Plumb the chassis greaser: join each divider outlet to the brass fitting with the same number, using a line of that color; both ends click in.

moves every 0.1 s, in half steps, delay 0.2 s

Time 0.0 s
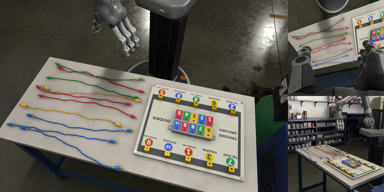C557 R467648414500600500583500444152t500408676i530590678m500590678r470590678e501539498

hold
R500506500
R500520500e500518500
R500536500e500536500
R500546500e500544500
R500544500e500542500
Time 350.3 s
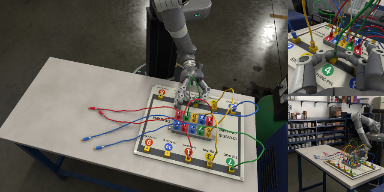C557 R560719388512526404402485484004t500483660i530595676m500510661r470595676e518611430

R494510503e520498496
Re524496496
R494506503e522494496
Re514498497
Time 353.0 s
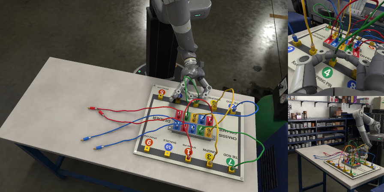C557 R561715387511527404402485484002t500484657i530623659m500509659r470623659e523604432

R496516502t500504499i500497503r500494505
R498520500t500504498i500494504m500494497r500493505
R498520500t500505498i500494504m500493497
R498526500t500505498i500496503m500492496
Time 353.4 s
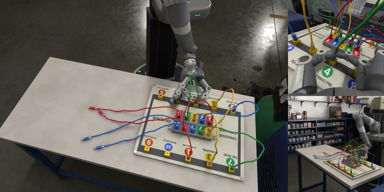C557 R560716387511526404402485484001t500485657i530616664m500510659r470614665e524606431

R494526501i500497502m500491496r500498501
R494526499t500505497m500490495e491518495
R496526498t500506497i500497502m500489495r500498501
R498526498
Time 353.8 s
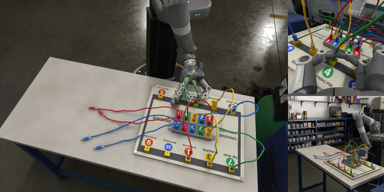C557 R561716387512526404402486484001t500485657i530612667m500510659r470611667e523607431

Rt500507497i500498501m500488494r500498501
hold
Ri500498502m500486494r500498502
R500526500
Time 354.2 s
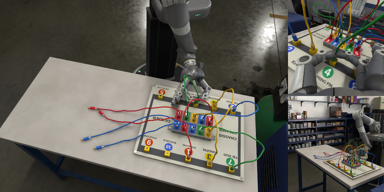C557 R561716387512526404402486484001t500486656i530610668m500510659r470609668e523607431

Rt500508496i500497502m500485492r500497502
hold
R498524500t500504498i500503498m500491495r500503498
R498522500t500496500i500512491m500502499r500512492
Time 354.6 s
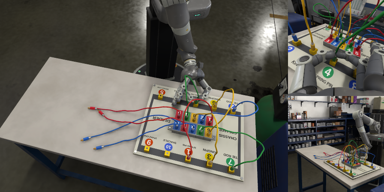C557 R561716387511526404402486484001t500486656i530607670m500510659r470606670e523607431

R498518502t500491501i500516489m500510501r500515489
R495512507502498504500t500490502i500514489m500512502r500514490
R484504516502496504500t500489504m500511503
R469498527500494502500t500490503m500505501
